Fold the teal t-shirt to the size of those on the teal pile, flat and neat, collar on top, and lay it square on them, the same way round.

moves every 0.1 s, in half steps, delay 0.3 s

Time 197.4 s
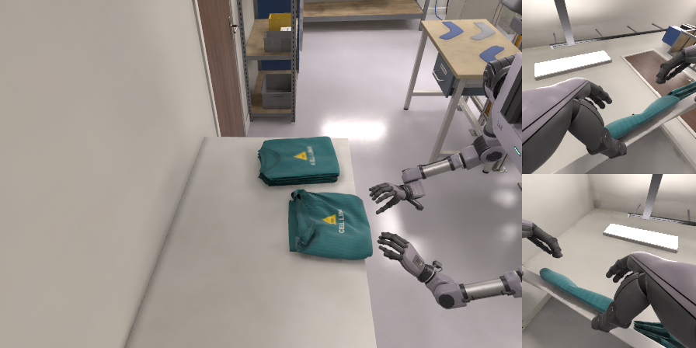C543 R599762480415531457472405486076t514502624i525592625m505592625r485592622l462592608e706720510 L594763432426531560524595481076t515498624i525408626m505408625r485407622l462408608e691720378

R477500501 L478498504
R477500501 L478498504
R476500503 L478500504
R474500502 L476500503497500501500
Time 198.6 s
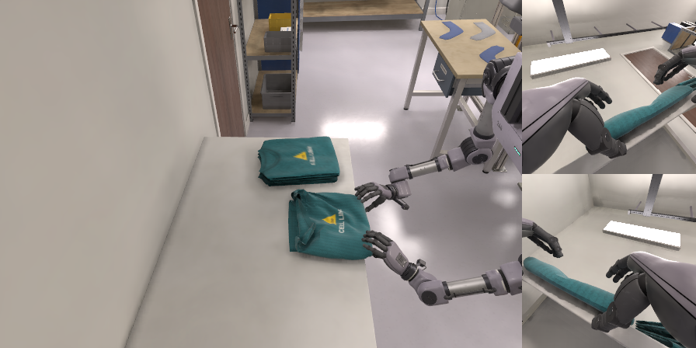C543 R584762481415531457472405486076t514502624i525592625m505592625r485592622l462592608e694722511 L580762434426531560524595480076t515498624i525408626m505408625r485407622l462408608e681722380

R497486501 L497486501
R500480500 L499480502
R500478500 L500478500
R497476501 L498478499
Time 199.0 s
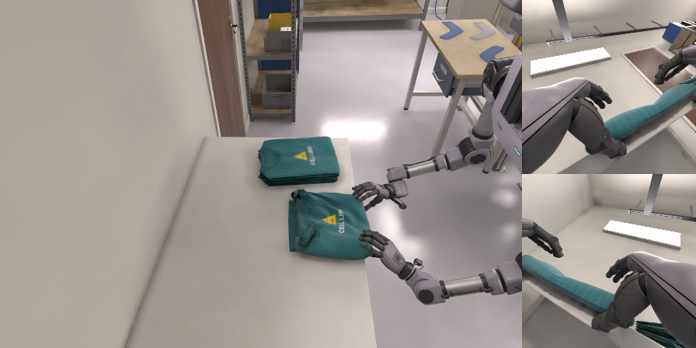C543 R582761481415531457472405486076t514502624i525592625m505592625r485592622l462592608e693722511 L578761434426531560524595480076t515498624i525408626m505408625r485407622l462408608e679723381

R497478501 L498480499
R497486501 L496484500
R498492499 L496490500
R496494500 L495494502
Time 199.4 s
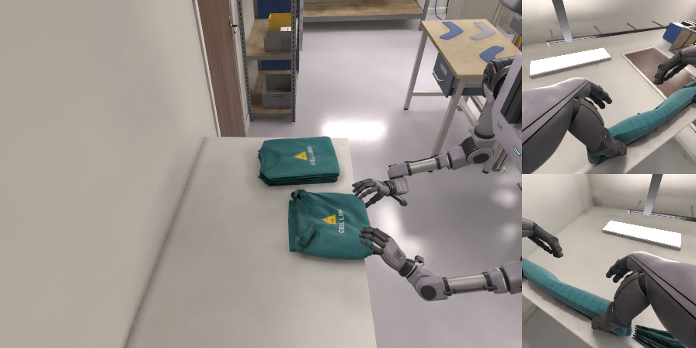C543 R582756481415531457472405486076t514502624i525592625m505592625r485592622l462592608e695722511 L578756434427531560524595480076t515499624i525408626m505408625r485407622l462408608e682722380

R493496501 L495496502
R492498502 L493498501
R490498502 L491498500
R490498502 L490498502
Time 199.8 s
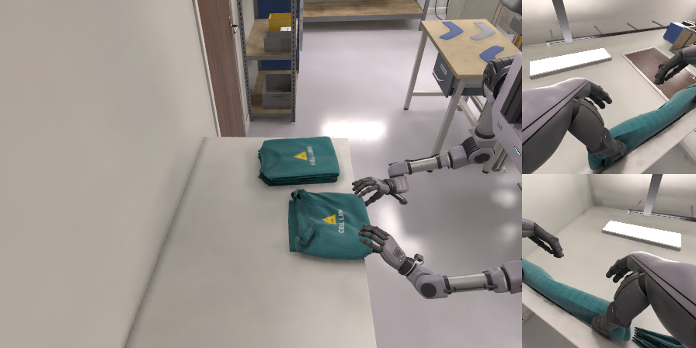C543 R581755481415531457472405486076t515502624i525592625m505592625r485592622l462592608e696722511 L577754434426531560524595480076t515499624i525408626m505408625r485407622l462408608e682722380

R490498502 L490500502
R490500502 L493500501
R491500500 L493500501
R491498500 L493500501
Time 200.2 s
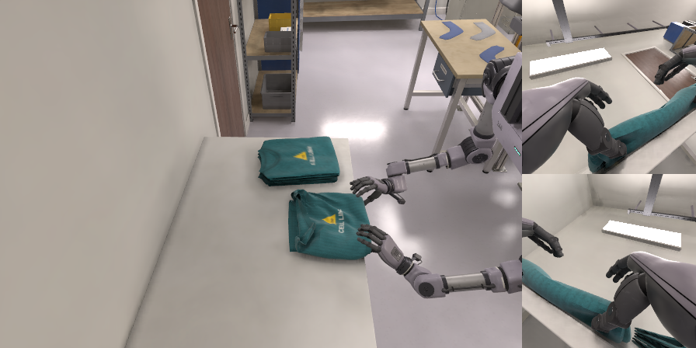C543 R579754482415531457472405486076t515502624i525592625m505592625r485592622l462592608e695722511 L575754435426531560524595480076t515499624i525408626m505408625r485407622l462408608e681722380

R491498500 L493498501
R495500502 L495498502
hold
R500500500
